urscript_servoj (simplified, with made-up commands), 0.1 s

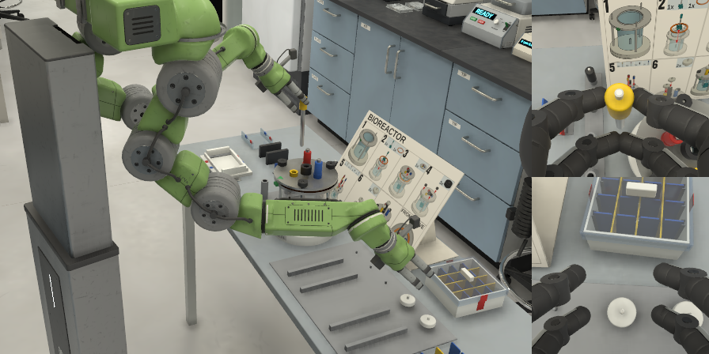R joints 37 -28 64 56 43 -66 70, 531 -427 105, 66 -6 -75, -10 -100 0, 50, tips 19 -33 147, 18 33 147, -18 33 146, -18 -33 147. L joints -12 -33 86 71 33 -99 117, 572 86 328, 64 -17 -75, -26 -96 -1, 13, tips 19 14 146, 18 -16 146, -18 -5 142, -18 5 142. Torso joints 785. Base. Camera -481 -1223 1033, 51 71 -49, 82 -57 3
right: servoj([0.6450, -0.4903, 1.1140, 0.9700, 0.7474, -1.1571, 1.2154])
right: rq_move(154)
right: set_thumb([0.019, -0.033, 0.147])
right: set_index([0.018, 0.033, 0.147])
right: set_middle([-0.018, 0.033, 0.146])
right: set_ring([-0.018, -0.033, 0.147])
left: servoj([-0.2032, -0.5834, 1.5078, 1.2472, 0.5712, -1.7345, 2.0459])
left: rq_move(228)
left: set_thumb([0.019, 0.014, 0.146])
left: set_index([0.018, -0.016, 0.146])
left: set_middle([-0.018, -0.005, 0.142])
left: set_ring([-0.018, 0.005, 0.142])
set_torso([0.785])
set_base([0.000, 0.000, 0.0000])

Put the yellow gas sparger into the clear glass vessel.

right: set_index([0.018, 0.034, 0.146])
right: set_middle([-0.018, 0.032, 0.146])
left: servoj([-0.2953, -0.7402, 1.5667, 1.3770, 0.5574, -1.7897, 2.1182])
left: rq_move(255)
left: set_thumb([0.019, -0.018, 0.126])
left: set_index([0.018, 0.031, 0.112])
left: set_middle([-0.018, 0.029, 0.116])
left: set_ring([-0.018, -0.029, 0.116])
set_base([0.000, 0.000, 0.0001])
